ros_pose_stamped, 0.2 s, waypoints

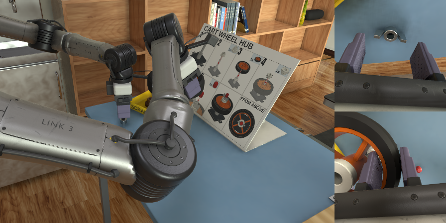R 599 -117 207, 47 0 -88, 0 -100 0, 31. L 499 100 56, 0 0 -100, -32 -95 0, 72. Base. Camera 187 -688 556, 45 73 -52, 86 -50 4
right_pose: {position: {x: 0.5994, y: -0.1171, z: 0.2065}, orientation: {x: 0.970, y: 0.000, z: 0.241, w: 0.000}}
right_gripper: {position: 0.0306}
left_pose: {position: {x: 0.4987, y: 0.1002, z: 0.0565}, orientation: {x: -0.986, y: 0.164, z: 0.000, w: 0.001}}
left_gripper: {position: 0.0717}
base: {forward: 0.0000, left: 0.0000, turn_left: 0.000}

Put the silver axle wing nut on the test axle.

right_pose: {position: {x: 0.5990, y: -0.1182, z: 0.2045}, orientation: {x: 0.970, y: -0.002, z: 0.242, w: -0.005}}
right_gripper: {position: 0.0000}
left_pose: {position: {x: 0.4993, y: 0.0999, z: 0.0567}, orientation: {x: -0.987, y: 0.164, z: -0.002, w: 0.001}}
base: {forward: -0.0001, left: 0.0000, turn_left: 0.000}
